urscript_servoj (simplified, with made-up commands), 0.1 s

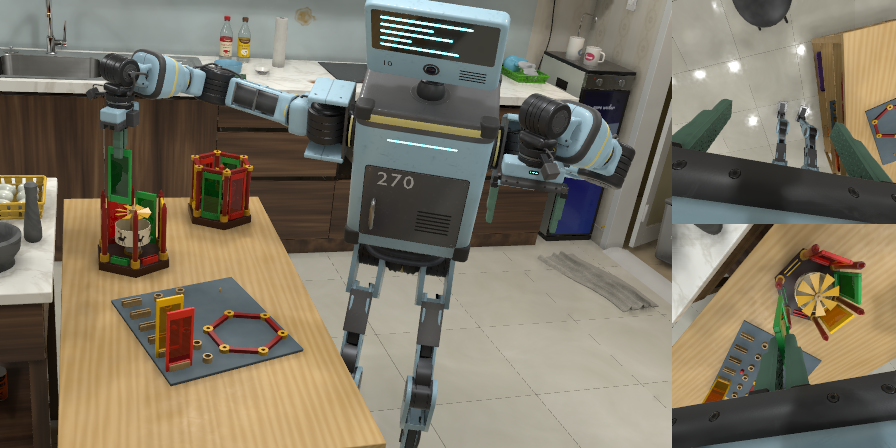R joints 98 109 -66 82 -88 104 -112, 216 -736 336, 0 0 -100, -100 7 0, 5. L joints 125 29 -76 71 -83 115 -134, 549 212 460, 0 0 -100, 0 -100 0, 110. Torso joints 464. Base. Camera 1977 6 1025, -91 -9 -41, -15 98 11
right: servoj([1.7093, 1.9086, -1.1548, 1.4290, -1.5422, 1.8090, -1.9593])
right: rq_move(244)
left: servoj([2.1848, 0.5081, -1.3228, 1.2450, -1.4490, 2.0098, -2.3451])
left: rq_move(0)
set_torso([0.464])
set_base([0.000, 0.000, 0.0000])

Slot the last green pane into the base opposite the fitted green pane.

right: servoj([1.7086, 1.9118, -1.1676, 1.4331, -1.5384, 1.7957, -1.9588])
right: rq_move(255)
set_base([0.000, 0.000, -0.0003])
